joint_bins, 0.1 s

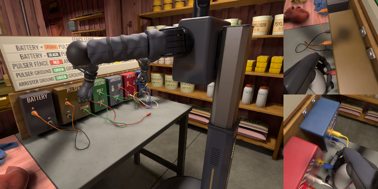R joints 90 34 -112 102 -118 71 -1, 569 -136 141, 40 46 -79, 3 -87 -50, 2, tips 18 34 106, 18 57 108, 7 45 62, -10 43 56, -22 42 51. L joints 82 52 -100 93 -114 76 -15, 590 310 140, 44 -35 -83, 26 -84 49, 0, tips 12 -36 105, 18 -58 107, 6 -46 63, -10 -43 56, -22 -41 51. Torso joints 785. Base. Camera -266 779 471, 62 -72 -31, -76 -65 -2

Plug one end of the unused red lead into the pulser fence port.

128 127 128 126 129 128 127 0 128 128 128 128 128 128 128 128 128 128 128 128 128 128 128 128 128 128 128 128 128 128 0 128 128 128 128 128 128 128 128 128 128 128 128 128 128 128 128 128 128 128
